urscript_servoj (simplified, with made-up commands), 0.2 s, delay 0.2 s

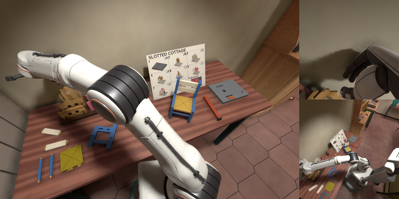R joints -53 36 70 -58 46 52, 627 590 214, 22 6 -97, 94 27 23, 22, tips 21 45 176, 33 88 178, 9 88 178, -14 57 94, -30 55 85. Torso joints 485. Base. Camera 17 151 726, 63 -7 -78, -10 -99 0
servoj([-0.9201, 0.6328, 1.2229, -1.0093, 0.7979, 0.9105])
rq_move(214)
set_thumb([0.021, 0.045, 0.176])
set_index([0.033, 0.088, 0.178])
set_middle([0.009, 0.088, 0.178])
set_ring([-0.014, 0.057, 0.094])
set_little([-0.030, 0.055, 0.085])
set_torso([0.485])
set_base([0.000, 0.000, 0.0000])

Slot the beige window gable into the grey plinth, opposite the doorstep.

servoj([-0.9218, 0.6421, 1.2122, -1.0050, 0.8013, 0.9015])
rq_move(213)
set_middle([0.009, 0.089, 0.178])
set_little([-0.029, 0.055, 0.084])
